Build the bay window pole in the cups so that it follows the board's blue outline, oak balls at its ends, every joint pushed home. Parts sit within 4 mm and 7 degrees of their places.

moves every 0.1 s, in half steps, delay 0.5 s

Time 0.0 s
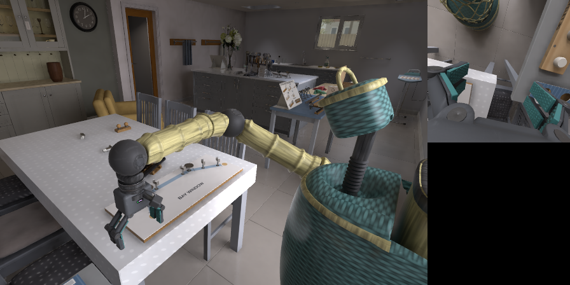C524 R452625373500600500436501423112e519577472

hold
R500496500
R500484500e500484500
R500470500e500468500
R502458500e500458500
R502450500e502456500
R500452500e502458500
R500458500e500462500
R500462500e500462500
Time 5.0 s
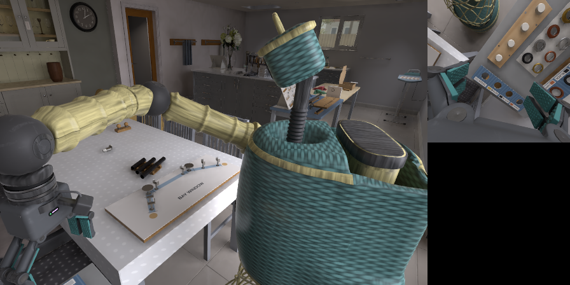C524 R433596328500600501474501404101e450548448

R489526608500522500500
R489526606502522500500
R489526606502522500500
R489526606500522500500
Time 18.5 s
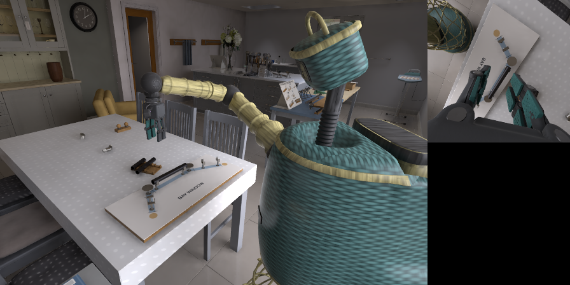C524 R438601482502600500407502537044e520571566

B450496582
B450496581
B450496581
B451496580
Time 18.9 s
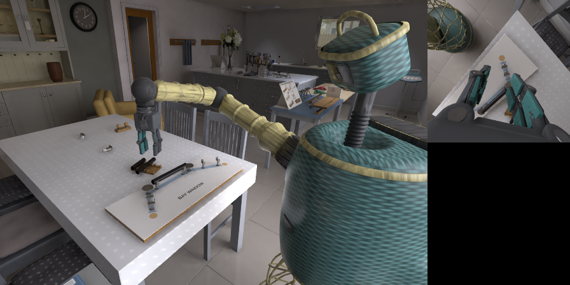C524 R445601442502600500401502512044e503571547

B453496577
B454496574
B456496570
B459497566
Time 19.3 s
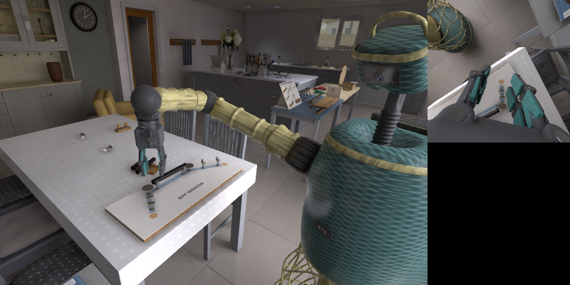C524 R458601410502600501401502490044e491571522

B462497561
B465497556
R500500500 B469498549
B473498542
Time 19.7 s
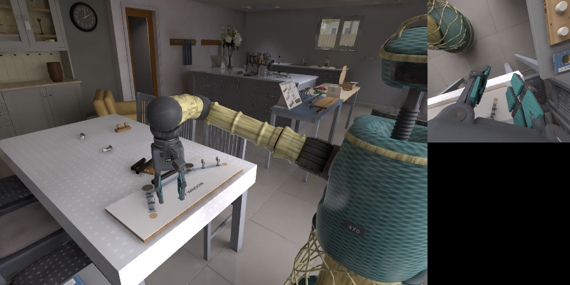C524 R479601380502600501406502467044e485571496

B477498535
R500500500 B482499527
B487499519
R498500502 B491499514
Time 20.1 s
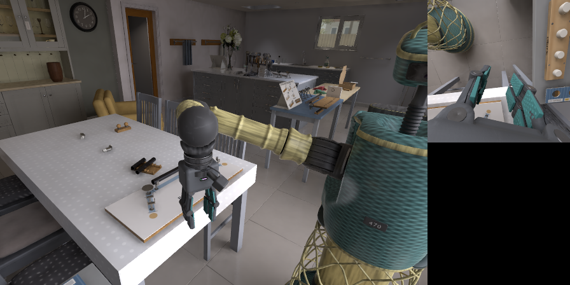C524 R500601361501600501413502450044e485571477

B496499507
R500500500 B498499503
B497499505
B493499507
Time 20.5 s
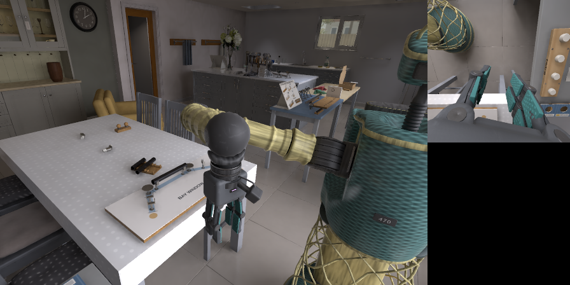C524 R512600354501600501418502442044e486571468

B490499508
B486499508
B483499508
B479499509
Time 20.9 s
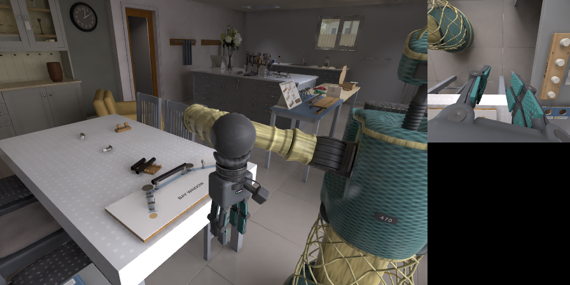C524 R514601353501600501419502441044e487571467

B476499510
B473499511
B470499511
B466499513
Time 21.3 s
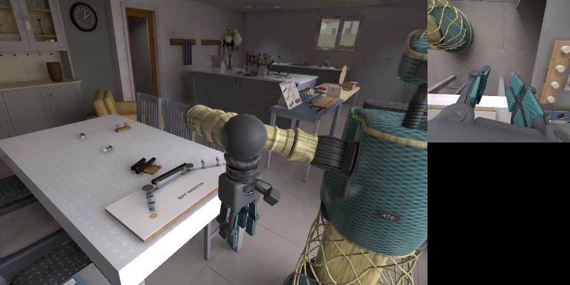C524 R520601353501600501421502438044e489571465

B463499514
R502498502 B461500516
B458500518
B455500523
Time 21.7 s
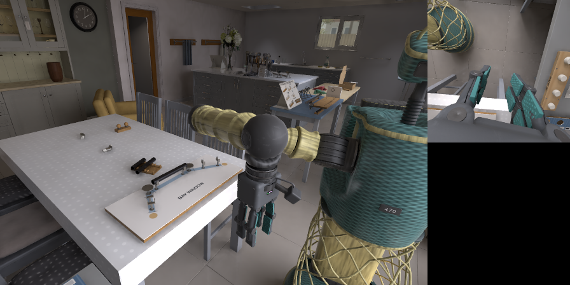C524 R531601354501600502425502434044e493571465

B453500526
R504498499 B450500528
B447500530
B445499533
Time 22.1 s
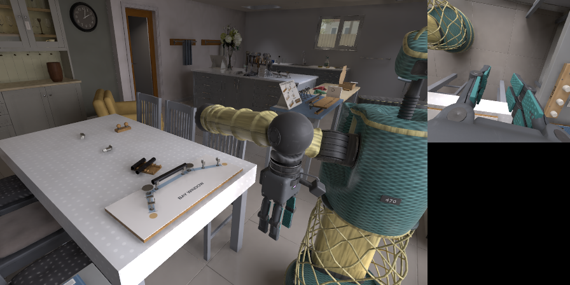C524 R545601360501600502430502429044e500571468

B443499536
B441499537
B438499539
B436499541
